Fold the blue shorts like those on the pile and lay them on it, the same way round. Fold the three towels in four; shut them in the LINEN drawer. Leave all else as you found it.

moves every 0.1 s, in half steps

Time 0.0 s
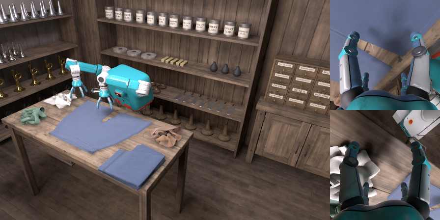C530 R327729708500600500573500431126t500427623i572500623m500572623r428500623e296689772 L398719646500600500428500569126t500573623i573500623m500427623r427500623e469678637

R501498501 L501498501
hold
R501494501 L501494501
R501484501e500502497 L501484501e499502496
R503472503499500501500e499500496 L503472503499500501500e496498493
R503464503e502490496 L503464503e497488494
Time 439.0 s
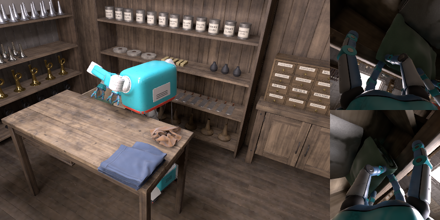C530 R396746702465570438448430451003t500495620i576500622m500512623r424500622e465711787 L361746722465570438552570549003t500509621i575500622m500492622r424500622e371669694

R511518512506498497500 L510518510504498496500
R512514519507500496500 L512514516507500496500
R514510520509500495500 L514510520510502496500
R515508519509500495500 L514508520510500496500
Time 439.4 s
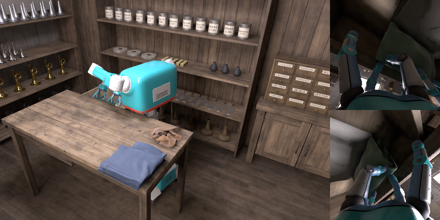C530 R398749706467574442446435447003t500495620i576500622m500512623r424500622e466711789 L363749726467574442554565553003t500509621i575500622m500492622r424500622e372672695

R512508519510500496500e500484511 L512508519509500495500
R514510520510500496500 L514510520509500495500
R512512519509500495500 L514512520509500495500
R512514519507500496500 L512512519507500496500
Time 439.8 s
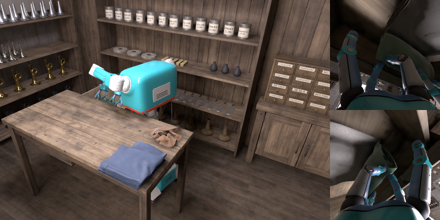C530 R401752710470579447444440443003t500495621i576500622m500512622r424500622e467709791 L366752731470579447556560557003t500509621i575500622m500492622r424500622e373674696

R512514519507500496500 L511512517506500497500
R512514519506500497500 L511514517506500497500
R511514517506500497500 L512516519506500497500
R512514519506500497500 L514514517506500497500
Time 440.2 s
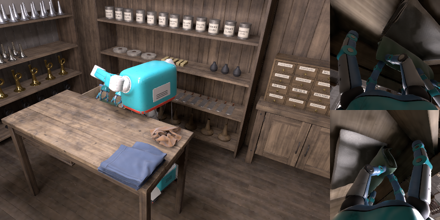C530 R403756715472582450443444440003t500495621i576500622m500511622r424500622e469708793 L368756735472582450558556560003t500509621i575500622m500492622r424500622e375677698

R514514517506500497500 L512514516506502497500
R514516517506500497500 L511514517506502497500
R512516516504500496500 L511516517506500497500
R511516517504500496500 L511516517506500497500
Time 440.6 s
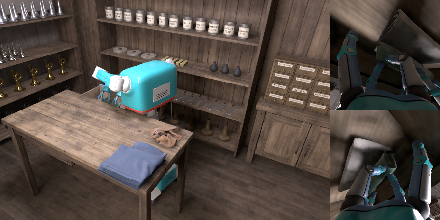C530 R406760719474584453441448438003t500495621i576500622m500511622r424500622e471709795 L370760739474584453559552562003t500509621i575500622m500493622r424500622e378680700

R509518516506500497500 L511518514506500497500
R509518516504500499500 L509518513
R511518514504500499500 L511518514503500497500
R511518514504500499500 L511518514504500499500
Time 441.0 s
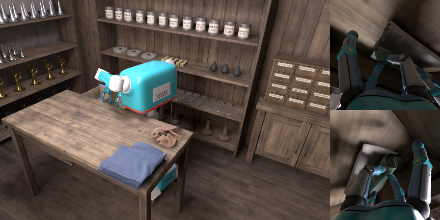C530 R408765722475586456441451437003t500494621i576500622m500511622r424500622e473709796 L373765742476586456560549563003t500509621i575500622m500493622r424500622e381684701

R509518513503500497500 L508518514504500499500
R509518513503500497500 L508518514504500499500
R509518513504500499500 L509516513
R509516513504500499500 L508514512503500500500
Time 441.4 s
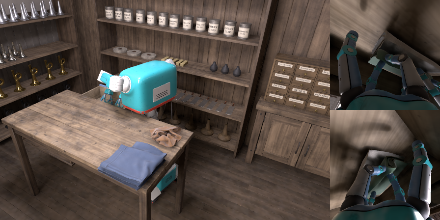C530 R410769725476588458440453435003t500494621i576500622m500511622r424500622e475710796 L374769746476587458560547564003t500509621i575500622m500493621r424500622e386689703

R507510510 L507510507501500499500
R503506506501500499500 L505506506501500499500
R503502503 L503502503
hold
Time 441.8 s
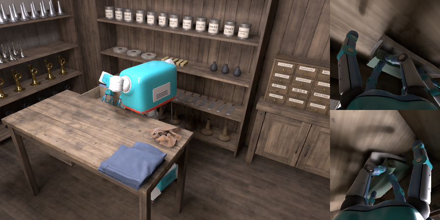C530 R410771727477588459440454435003t500494621i576500622m500511622r424500622e475711797 L375771747477588458560546565003t500509621i575500622m500493621r424500622e389691704

hold
hold
Rt500520485i501500499m500469475r499500500 L500496500t500480485i502500500m500528475r499500500
R500496500t500507493i508500496m500482487r492500496 L501496501t500491493i508500496m500515488r492500496
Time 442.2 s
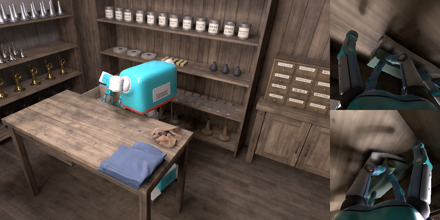C530 R410771727477588459439454435003t500494621i576500622m500511622r423500621e476711797 L375771747477588458560546565003t500509621i576500622m500493621r423500622e389691704

Rt500489500i514500492m500504498r488500493 L501494501501500499500t500508500i512500494m500493499r484500490
R501494501t500480502i514500491m500515501r486500491 L501494501t500517502i512500493m500481502r484500490
R501494501503500500500t500480502i511500492m500518502r487500491 L500494503503502500500t500518502i514500490m500479502r486500490
R501494501t500485502i510500493m500516503r489500492 Li511500491
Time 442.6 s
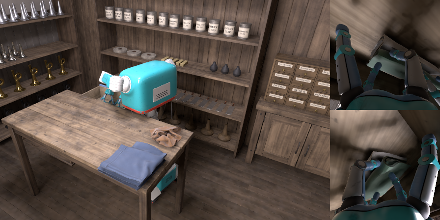C530 R410770727477589460439455435035t500474623i590500613m500523623r409500612e475710797 L375770748477589460561545565036t500526623i591500613m500477623r406500611e388691704

R500494500t500495500i506500496m500507501 L501494501t500504500i507500494m500493501
Rt500501500i504500497m500501500 L501494501501500499500i504500497
R500496503501500499500t500502500i502500498 L501494501
R501494501 L500494500t500499500m500501500
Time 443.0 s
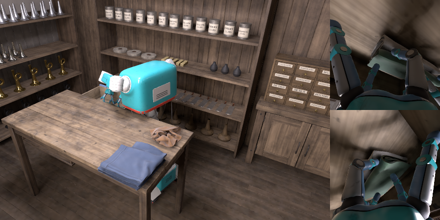C530 R410770728478589461439456434040t500473623i594500610m500527623r403500608e475710797 L375770748477589460561544565041t500527623i596500608m500473623r404500609e388690704

R501494501i503500498 L501494501
hold
Ri503500497
Ri501500499
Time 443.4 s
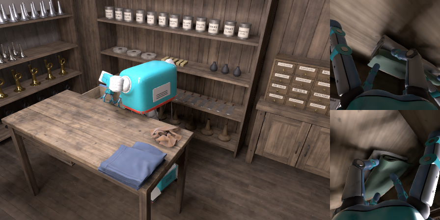C530 R410769728478589460439456434040t500473623i596500609m500527623r403500608e475709797 L375769748478589460561544565040t500527623i596500609m500473623r404500609e388690704

hold
hold
R500488500501500499500 L499488501503500500500
R501476501504500499500 L497476503506500497500
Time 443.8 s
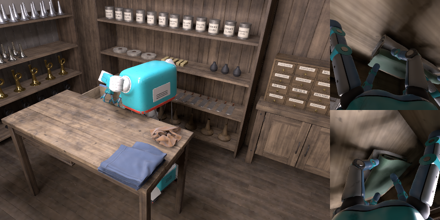C530 R410768728478589461439456434040t500473623i596500609m500527623r403500608e475709797 L375768749478590462562543566040t500527623i596500609m500473623r404500609e387690704

R501462504506500497500 L497462506507500496500
R500452506509502495500 L497452506507498496500
R498442504510500493500 L494442505509498495500
R496436498511500495500 L490434501510500493500
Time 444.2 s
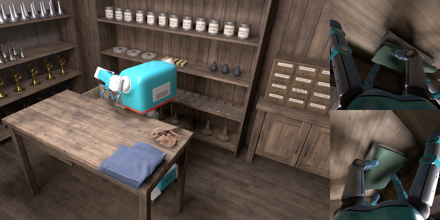C530 R410758729481593467437463431040t500473623i596500609m500527623r403500608e471702799 L373758750481593467563537569040t500527623i596500609m500473623r404500609e381681701

R496434493511500495500 L489432497511500495500
R495432489510500493500 L487432493511500495500
R495432486510500493500 L488434490510500493500
R493434484511500495500 L486434488510500493500
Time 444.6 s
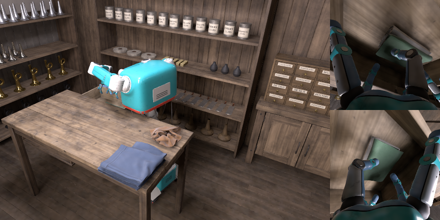C530 R409744727486596475436472429040t500473623i596500609m500527623r403500608e464693797 L371744749486596475564528571040t500527623i596500609m500473623r404500609e371669695

R493434484511500495500 L486434488510500493500
R495436483510500493500e467446482 L486434488510500493500
R493434484509500495500 L486434488509500495500
R493434484509500495500 L488434490509500495500
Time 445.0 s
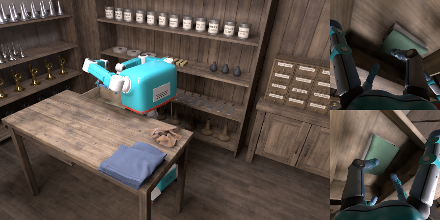C530 R408730724490598482435480427040t500473623i596500609m500527623r403500608e457681793 L368730747490598482566520573040t500527623i596500609m500473623r404500609e365660687

R495442486509500495500 L489440491509500495500e484464471
R496450487510500496500 L489450491509500495500e488466476
R497460491507500496500 L490460493e491478478
R497472494 L495472494504498499500e492490486
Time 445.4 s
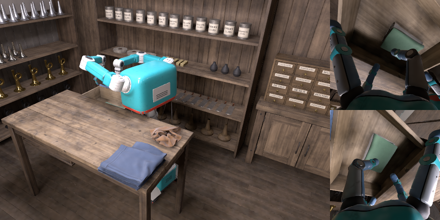C530 R407720722493599487434486426040t500473623i596500609m500527623r403500608e452673788 L365720745493599487566514574040t500527623i596500609m500473623r404500609e362653681

R499484496501500499500 L499484499e496496493
L501492499e500494497
hold
hold
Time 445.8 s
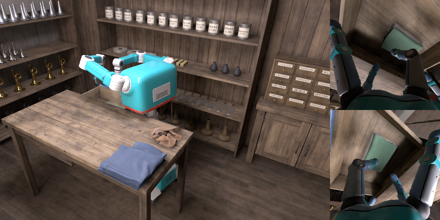C530 R407719722494599488434487426040t500473623i596500609m500527623r403500608e452672787 L365719745493599488565513574040t500527623i596500609m500473623r404500609e361652680

hold
hold
R503494500 L501494499
R503482500e501498499 L501482499e499498499
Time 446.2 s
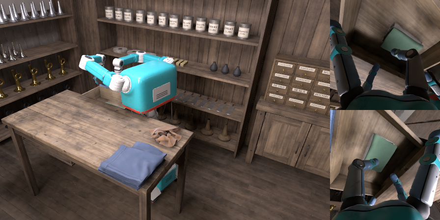C530 R407719722494599488434487426040t500473623i596500609m500527623r403500608e452672787 L365719745493599488566514574040t500527623i596500609m500473623r404500609e361652680

R501468499501500501500e503488497 L501466499e497488497
R500456497e503474494 L501454499e500474497
R501446499e504466496 L501446499e503466497
R501448499e504466496 L503448500e501466499
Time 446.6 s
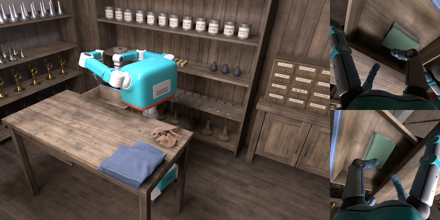C530 R407709722493599488434487426040t500473623i596500609m500527623r403500608e452667787 L365708745493599488565513574040t500527623i596500609m500473623r404500609e361647680

R501452499e504466496 L501452499e501466499
R501452499e503464497 L501452499e501464499
R501456499e503464497 L501456499e501466499
R501458499e503466497 L501458499e501466499
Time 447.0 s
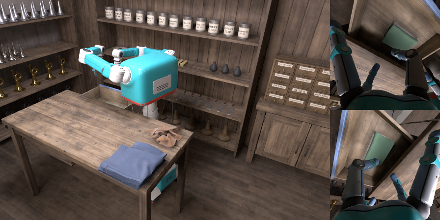C530 R407699722493599488434487426040t500473623i596500609m500527623r403500608e453659786 L365699745493599488565513574040t500527623i596500609m500473623r404500609e362639679

R501456499e503466497 L500456500e501464499
R500454500e503466497 L501456499e501464499
R500456500e503468497 L501458499e501466499
R501468499e503476497 L501468499e500472500
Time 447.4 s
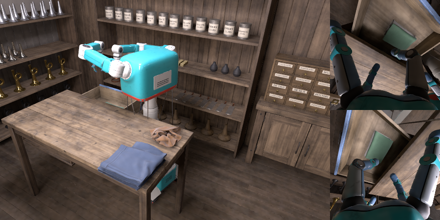C530 R407690722493599488434487426040t500473623i596500609m500527623r403500608e453651785 L365690745493599488565513574040t500527623i596500609m500473623r404500609e362631679

R501482499 L501482499e499488499
R501494499
hold
hold
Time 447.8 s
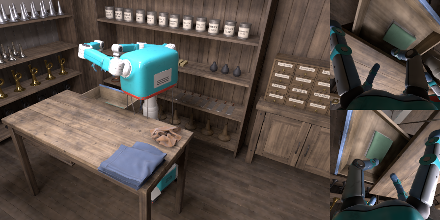C530 R406690722493599488434487426040t500473623i596500609m500527623r403500608e454650785 L365690745493599488565513574040t500527623i596500609m500473623r404500609e362630679

hold
hold
R504496502500502500500 L500496497500496500500
R505496506500506500500 L500496494500490500500
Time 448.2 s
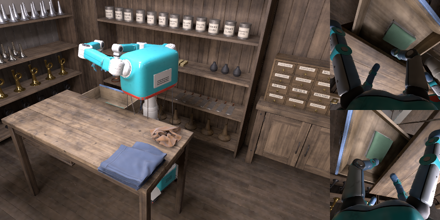C530 R407689722493599488433487427040t500473623i596500609m500527623r403500608e454649785 L365689745493599488564513576040t500527623i596500609m500473623r404500609e362630679

R507496510501508499500 L499494490503484500500
R508494514501512499500 L499494487503480500500
R511494517500514497500 L498494486503474500500
R512494519500516497500 L499494484503470500500
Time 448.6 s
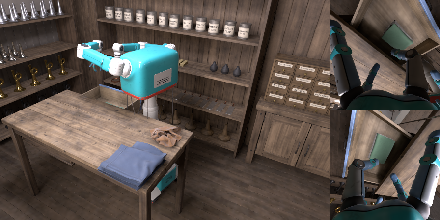C530 R409689726494599489427488433040t500473623i596500609m500527623r403500608e456649787 L364689742495599489550512586040t500527623i596500609m500473623r404500609e360629677

R512494519501516499500 L499492484501470501500
R512492519501516499500 L498492483501470501500
R514494520503516497500 L498494483504470502500
R512494522503516497500 L498494483504468502500
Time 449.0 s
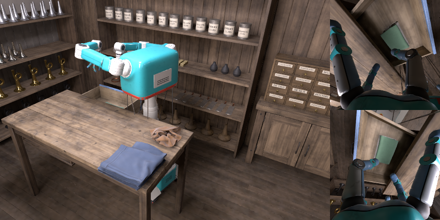C530 R411688731494599492419490442040t500473623i596500609m500527623r403500608e458649790 L364688739497599490529510595040t500527623i596500609m500473623r404500609e358628673

R511494520501516499500 L498494483503468500500
R514494520500516497500 L498494483503470500500
R514494520500516497500 L498494483503470500500
R512494519501516499500 L498492483501470501500
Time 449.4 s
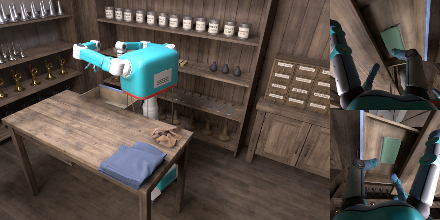C530 R413687735494600493412492453040t500473623i596500609m500527623r403500608e461649793 L363687736499600491506509599040t500527623i596500609m500473623r404500609e356628669

R512494522503516497500 L498492483501470501500
R514494520503516497500 L499492484504470502500
R512494519501516499500 L498494483504468502500
R512494519501516499500 L498494483503468500500
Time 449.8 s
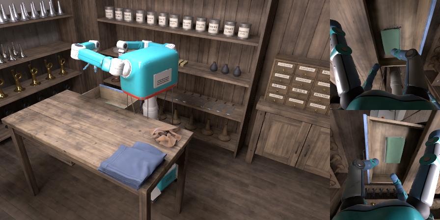C530 R416687740495600495407494464040t500473623i596500609m500527623r403500608e464648796 L362687732499600493483506598040t500527623i596500609m500473623r404500609e354626664

R512494522503516497500 L498494483503470500500
R512494522503516497500 L498494483501470501500
R512494519500516497500 L499494482501470501500
R514494520500516497500 L499492484503470500500
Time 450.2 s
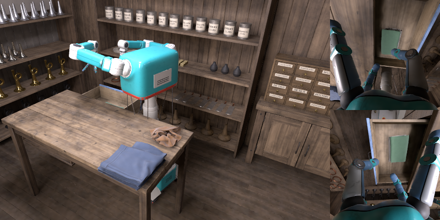C530 R418686745497600496403496475040t500473623i596500609m500527623r403500608e467648799 L362686729500600495461505592040t500527623i596500609m500473623r404500609e353625660

R512492522501516499500 L498492483503468500500
R511494520503516497500e515484513 L498494483503470500500
R514494520503516497500e514476512 L498494483504470502500
R514494520501516499500e518478513 L499494484503470503500e498488480
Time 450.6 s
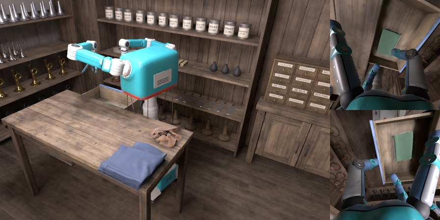C530 R421685749498600498401498487040t500473623i596500609m500527623r403500608e470645802 L361685726501600498441502580040t500527623i596500609m500473623r404500609e352625656

R514494520501516499500 L498494483501468501500
R512492519501516499500 L499492484503470500500
R511494517500514497500 L498494483503472500500
R509496516500512497500 L498494486501476501500
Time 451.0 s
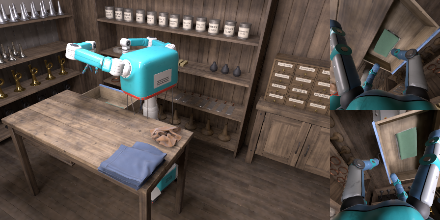C530 R423684754500600499400500498040t500473623i596500609m500527623r403500608e474643804 L360684722501600499425501566040t500527623i596500609m500473623r404500609e351622651

R507496513501510499500 L499494490501482501500
R505496509501506499500 L502496493501488501500
hold
R503498500500502500500
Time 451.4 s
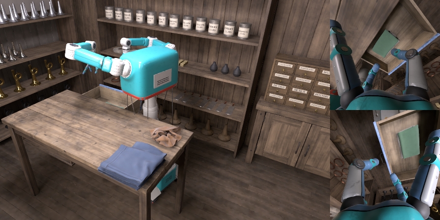C530 R423684755500600499400500502040t500473623i596500609m500527623r403500608e475642805 L360684721500600500420500560040t500527623i596500609m500473623r404500609e351622650

hold
R501496499
L501496499
hold
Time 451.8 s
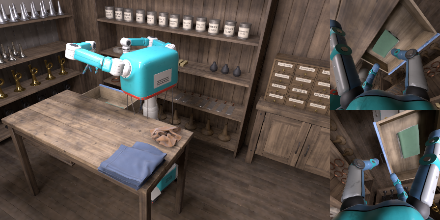C530 R423684755500600499400500503040t500473623i596500609m500527623r403500608e475642805 L360684721500600500420500560040t500527623i596500609m500473623r404500609e351622650

R501498499 B500500501
B499500506
B498500513
B497500521
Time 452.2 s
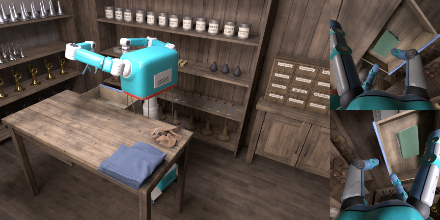C530 R422684754500600499400500500040t500473623i596500609m500527623r403500608e474642805 L360684719500600500419500558040t500527623i596500609m500473623r404500609e352622648

L502496496 B495501527
B494502533
B494503540
R499498499 B493504546
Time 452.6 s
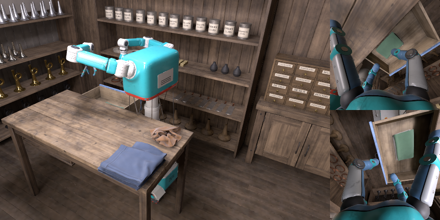C530 R418684748500600499400500491040t500473623i596500609m500527623r403500608e465642803 L359684706500600500413500550040t500527623i596500609m500473623r404500609e358622636

L499498499 B491505553
B490507560
L503496497500498500500 B490508568
B489510575
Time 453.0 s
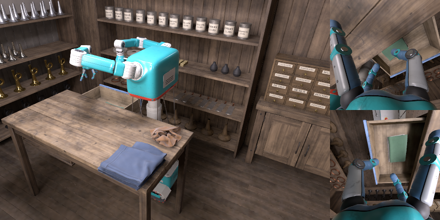C530 R413684737500600499403500476040t500473623i596500609m500527623r403500608e451643799 L361684687500600500407500536040t500527623i596500609m500473623r404500609e369622618

R499498499500498500500 L499500499 B488512581
B488514587
L501498499 B487516594
R500498497 B487518598
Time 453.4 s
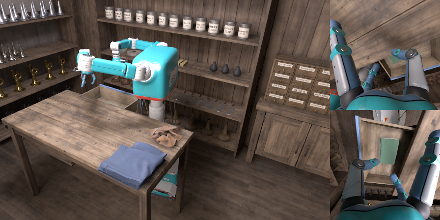C530 R408684721501600499410500457040t500473623i596500609m500527623r403500608e434643791 L367684662500600500401500517040t500527623i596500609m500473623r404500609e388622597

B487520605
B488522609
L500498497 B489524612
B489526613
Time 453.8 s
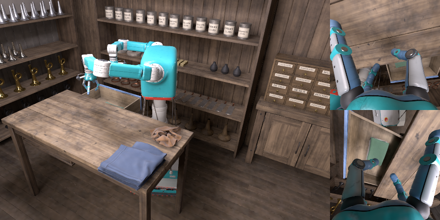C530 R406684702501600500423500436040t500473623i596500609m500527623r403500608e415643776 L380684634500600500400500492040t500527623i596500609m500473623r404500609e416622577

B490529612
R500498500 B491531611
B491533610
B490536607
